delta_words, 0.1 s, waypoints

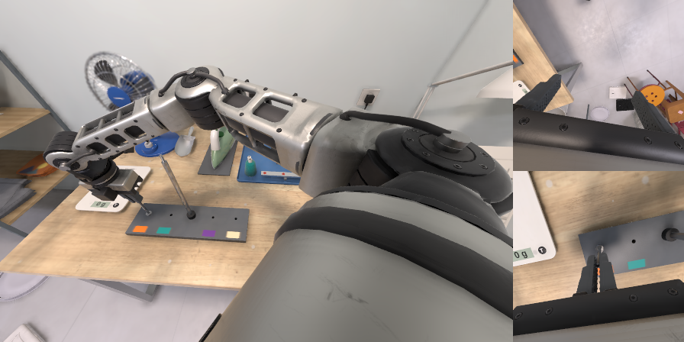R -356 414 298, 1 98 18, 100 0 -6, 6. L -510 125 -139, 0 100 0, -63 0 -78, 110. Base. Head -51 45. Camera 520, 0 71 71, 100 0 0

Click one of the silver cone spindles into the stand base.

R up 4 near 1 tipaway 0 close 5 L up 1 near 1 tipaway 0 B500500500 E501500
